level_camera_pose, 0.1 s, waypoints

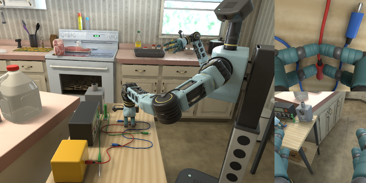R 245 225 1369, -88 36 -32, -33 4 94, 112, tips 19 -66 131, 19 66 131, -19 66 131, -19 -66 131. L -25 574 855, 0 100 0, -8 0 100, 0, tips 19 5 109, 19 -7 109, -19 -11 107, -19 11 108. Base. Camera 567, 1 39 92, 100 -4 0
R561556592412536468467504594112t500500500i500500500m500500500r500500500 L494643464500600500492500600000t500500500i500500500m500500500r500500500 B500500500

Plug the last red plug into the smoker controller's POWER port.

L493636464486599505492494599000t500490492i500516487m500513489r500487489
